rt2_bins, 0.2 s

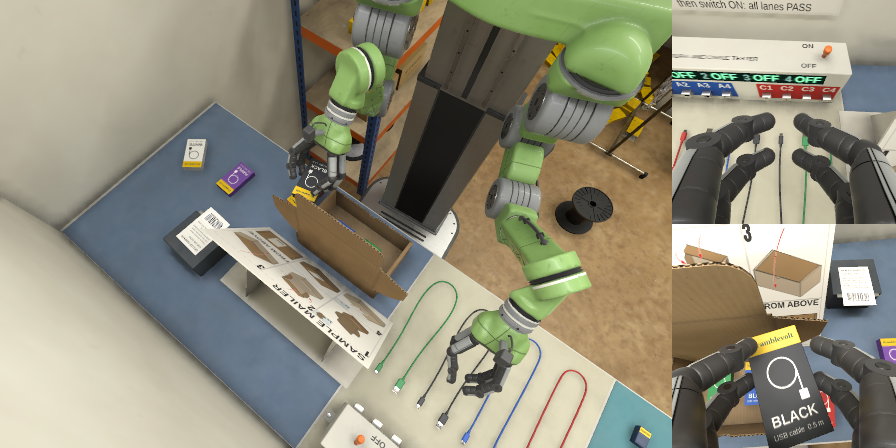R 396 -176 1055, 62 -7 -79, -14 -99 -3, 45, tips 18 -30 147, 18 31 147, -18 34 147, -18 -34 147. L 571 285 1027, 69 -5 -72, -7 -100 0, 15, tips 18 16 147, 18 -16 146, -18 -16 147, -18 16 147. Base. Camera 726 87 1763, -35 -20 -91, -54 84 2

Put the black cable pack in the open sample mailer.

0 127 150 96 130 139 138 163 128 128 128 128 128 128 128 128 128 128 129 128 128 128 128 128 128 128 224 128 128 128 128 128 128 128 128 128 128 128 128 128 128 128
